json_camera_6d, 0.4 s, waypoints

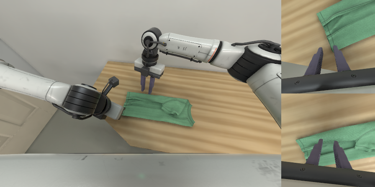R 33 -19 524, -3 69 73, 86 39 -34, 33. L -114 79 469, 8 25 97, 91 38 -17, 33. Base. Head 0 54. Camera 1265, 0 -59 -81
{"right": {"position": [0.033, -0.019, 0.524], "rotation": [0.511, -0.615, 0.600, 0.859, 0.387, -0.335], "gripper": 0.033}, "left": {"position": [-0.114, 0.079, 0.469], "rotation": [0.413, -0.889, 0.196, 0.908, 0.384, -0.170], "gripper": 0.033}, "base": [0.000, 0.000, 0.000], "head": [-0.001, 0.944]}

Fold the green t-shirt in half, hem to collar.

{"right": {"position": [-0.062, -0.020, 0.559], "rotation": [0.193, -0.702, 0.686, 0.981, 0.159, -0.113], "gripper": 0.033}, "left": {"position": [-0.090, 0.091, 0.480], "rotation": [0.179, -0.971, 0.161, 0.980, 0.162, -0.114], "gripper": 0.033}, "base": [0.000, 0.000, 0.000], "head": [0.001, 0.943]}
